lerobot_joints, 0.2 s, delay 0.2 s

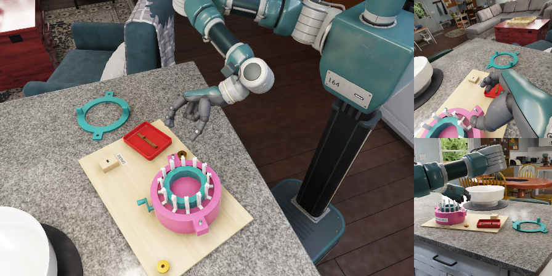R joints 107 48 -112 136 -139 105 1, 512 -167 164, 73 17 -66, 21 -98 -2, 61, tips 15 11 124, 23 88 125, 6 86 125, -10 40 66, -22 39 60. Torso joints 718. Base. Camera 785 282 721, -41 -52 -75, -78 62 -1
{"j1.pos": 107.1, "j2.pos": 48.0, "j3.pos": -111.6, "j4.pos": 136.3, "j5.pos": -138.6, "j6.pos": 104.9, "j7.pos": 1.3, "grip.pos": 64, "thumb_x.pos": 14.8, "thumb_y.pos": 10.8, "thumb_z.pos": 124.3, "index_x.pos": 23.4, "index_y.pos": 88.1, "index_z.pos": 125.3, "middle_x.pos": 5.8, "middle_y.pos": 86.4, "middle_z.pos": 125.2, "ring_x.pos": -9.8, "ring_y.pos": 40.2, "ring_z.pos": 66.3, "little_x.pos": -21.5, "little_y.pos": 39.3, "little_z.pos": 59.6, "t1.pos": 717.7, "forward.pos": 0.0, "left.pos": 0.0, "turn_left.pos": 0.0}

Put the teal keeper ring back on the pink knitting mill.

{"j1.pos": 104.2, "j2.pos": 55.6, "j3.pos": -114.5, "j4.pos": 134.2, "j5.pos": -141.7, "j6.pos": 109.5, "j7.pos": 6.0, "grip.pos": 28, "thumb_x.pos": 14.8, "thumb_y.pos": 27.2, "thumb_z.pos": 124.3, "index_x.pos": 23.4, "index_y.pos": 67.1, "index_z.pos": 125.4, "middle_x.pos": 5.8, "middle_y.pos": 66.6, "middle_z.pos": 125.2, "ring_x.pos": -9.8, "ring_y.pos": 40.6, "ring_z.pos": 65.6, "little_x.pos": -21.3, "little_y.pos": 39.4, "little_z.pos": 59.6, "t1.pos": 717.7, "forward.pos": 0.0, "left.pos": 0.0, "turn_left.pos": 0.0}
